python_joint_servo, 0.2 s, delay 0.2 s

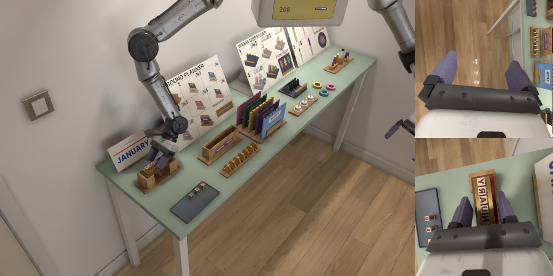R joints 31 61 -112 86 -18 -60 -23, 268 -537 91, 51 -51 -69, -71 -71 0, 48. L joints 1 41 -11 103 79 -65 137, 442 286 299, 28 -67 -68, -82 -54 19, 94. Torso joints 746. Camera 1208 -382 1024, -75 4 -66, 5 100 0
right.servo_j([0.542, 1.063, -1.963, 1.500, -0.313, -1.053, -0.408])
right.gripper.move(0.048)
left.servo_j([0.013, 0.719, -0.184, 1.803, 1.375, -1.142, 2.399])
left.gripper.move(0.094)
torso.move(0.746)

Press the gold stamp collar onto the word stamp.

right.servo_j([0.549, 1.084, -1.961, 1.536, -0.312, -1.067, -0.422])
right.gripper.move(0.050)
left.servo_j([0.013, 0.718, -0.185, 1.802, 1.375, -1.141, 2.398])
